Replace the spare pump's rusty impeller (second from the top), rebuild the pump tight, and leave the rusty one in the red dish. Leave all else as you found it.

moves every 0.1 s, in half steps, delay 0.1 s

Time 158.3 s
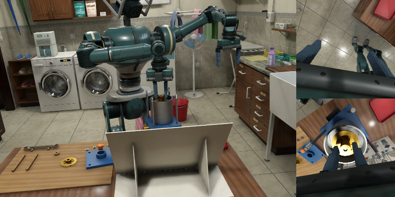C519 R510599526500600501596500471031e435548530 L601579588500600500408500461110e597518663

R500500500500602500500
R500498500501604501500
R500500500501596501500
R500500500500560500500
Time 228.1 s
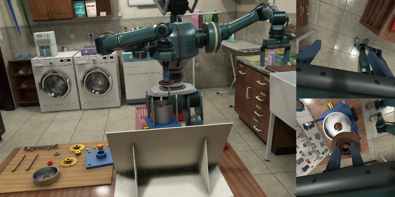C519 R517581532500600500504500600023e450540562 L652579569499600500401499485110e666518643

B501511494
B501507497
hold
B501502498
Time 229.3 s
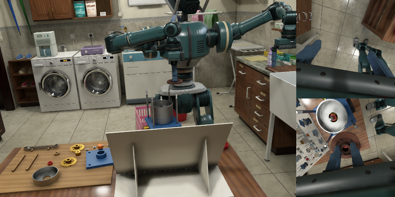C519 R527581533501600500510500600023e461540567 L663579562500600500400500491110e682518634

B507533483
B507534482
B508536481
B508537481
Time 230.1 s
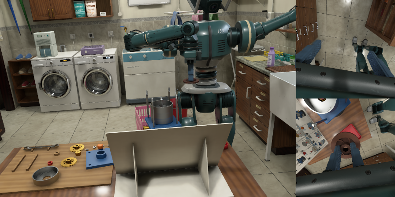C519 R545581532500600500520500598023e483540572 L684579545500600500400500502110e710518616

B507536482
B507534482
B507532483
B506530484
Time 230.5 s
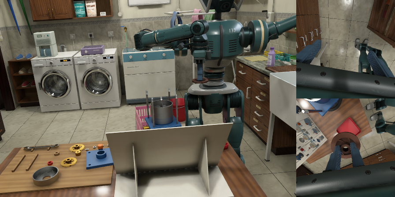C519 R554581530500600500526500597023e495540574 L694579536499600500400499508110e724518605

B506528486
B505525488
B504522489
B504518490
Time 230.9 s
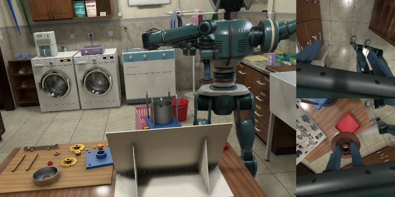C519 R561581529500600500530500595023e504540575 L701579529499600500401499512110e734518596

B503514492
B502510495
B501507497
hold
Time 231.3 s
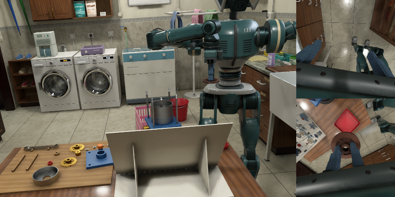C519 R565581528500600500532500595023e509540576 L705579524499600500401499515110e740518591

hold
hold
hold
hold
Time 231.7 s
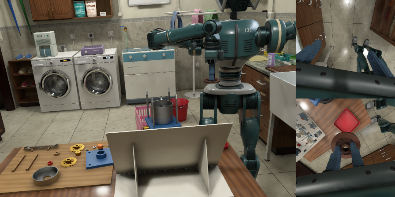C519 R565581528501600500533500595023e510540576 L705579524500600500401500515110e740518590

hold
R500522500
R500548500
R499574499
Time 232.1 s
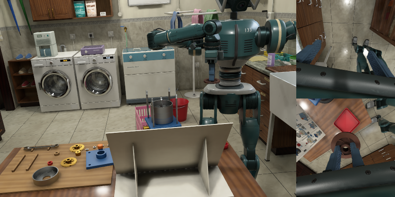C519 R565583528501600500532500595023e509541576 L705579524499600500401499515110e740518590

R499588499
R500596500
R500600500
R500600497
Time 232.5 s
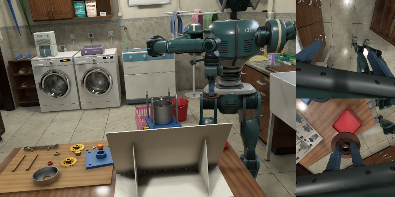C519 R565601528500600501532499595023e508549576 L705579524499600500401499515110e740518590

R500602497
R500602500
R500598500
R500596500
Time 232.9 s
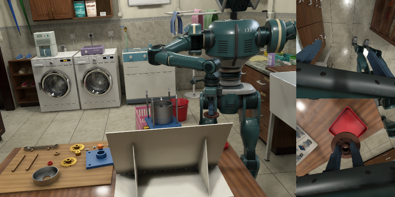C519 R565624528500600501532499595023e509560576 L705579524499600500401499515110e740518590

R501588499e511532497
R501564499
R500544500
R499522501
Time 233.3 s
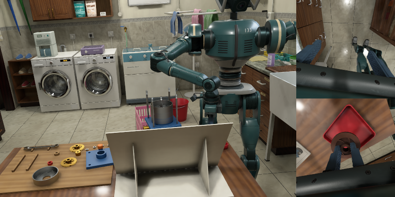C519 R565642528500600500532500595023e512567576 L705579524500600500401499515110e740518590

hold
R500498500500502500500
hold
hold
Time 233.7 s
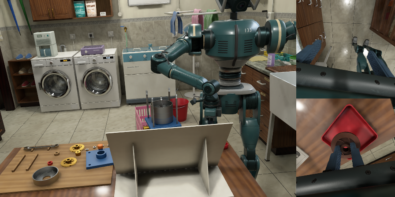C519 R565645528500600500532500595023e512569576 L705579524499600500401499515110e740518590

R501518507
R503538514499500501500
R503552514
R503552509
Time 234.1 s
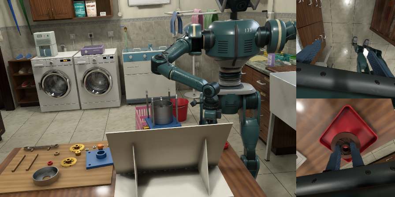C519 R565649529500600500533500594023e512571576 L705579524500600500401500515110e740518590

R501544504
R500528500
R501518499
R500514500
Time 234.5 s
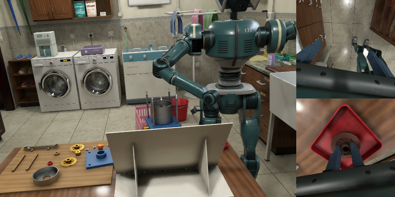C519 R565658530500600500533500595023e514575577 L705579524500600500401500515110e740518590

hold
hold
hold
R500500500
R500504500
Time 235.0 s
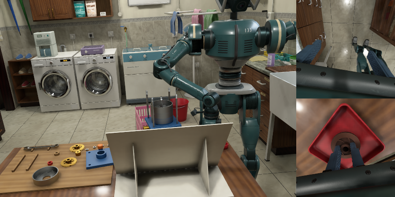C519 R565660530500600500533501595023e514576577 L705579524500600500401500515110e740518590

R500508500
R500500500
hold
hold
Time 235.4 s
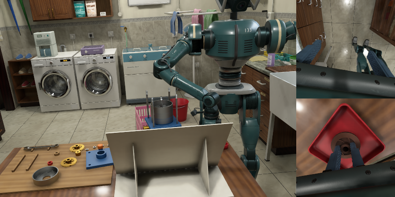C519 R565660530499600499533501595023e514576577 L705579524500600500401500515110e740518590

hold
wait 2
R500500500500500500510
R500500500500500500509
hold
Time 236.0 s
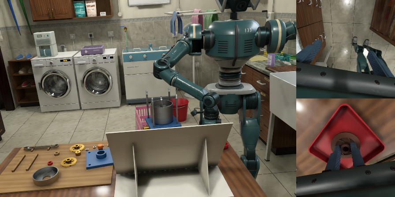C519 R565660530499600499533501595029e514576577 L705579524499600500401499515110e740518590

hold
R500496500
R500476500
R500452500
